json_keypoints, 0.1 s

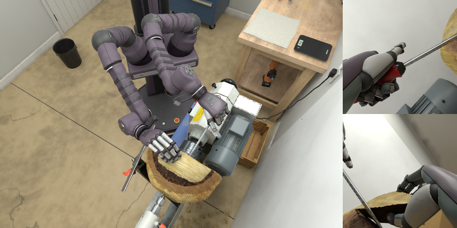R 858 -96 1280, 82 51 -26, 18 20 96, 30, tips 15 14 140, 20 61 140, 4 58 141, -13 54 136, -28 58 121. L 772 108 1235, 40 34 -85, -77 -38 -51, 0, tips 71 -110 88, 21 -24 67, 5 -26 56, -11 -25 51, -26 -26 66. Camera 1102 -148 2053, -47 9 -88, 24 97 -3
{"right": {"points": [759.7, -157.6, 1311.3, 853.6, -101.3, 1256.2, 862.7, -91.4, 1304.6], "thumb": [14.9, 14.1, 139.9], "index": [20.4, 61.1, 140.0], "middle": [3.9, 57.7, 140.5], "ring": [-12.8, 54.4, 136.0], "little": [-27.6, 57.8, 120.8]}, "left": {"points": [724.2, 67.1, 1337.2, 763.9, 104.5, 1229.8, 779.4, 112.0, 1240.0], "thumb": [71.0, -109.9, 88.0], "index": [21.2, -23.7, 67.0], "middle": [5.2, -25.7, 56.1], "ring": [-10.8, -25.1, 51.1], "little": [-26.1, -26.2, 65.5]}}

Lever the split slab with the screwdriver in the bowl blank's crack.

{"right": {"points": [757.0, -158.9, 1315.1, 852.6, -100.9, 1268.1, 858.7, -94.0, 1302.2], "thumb": [17.2, 56.7, 126.7], "index": [19.4, 41.2, 131.9], "middle": [4.7, 46.2, 134.8], "ring": [-12.4, 52.4, 135.2]}, "left": {"points": [730.4, 61.5, 1350.0, 764.2, 103.6, 1242.4, 780.2, 110.8, 1252.1], "thumb": [70.9, -109.6, 88.5], "index": [21.4, -26.1, 64.2], "middle": [4.8, -28.4, 56.4], "ring": [-11.6, -26.4, 48.2], "little": [-25.8, -28.1, 61.4]}}
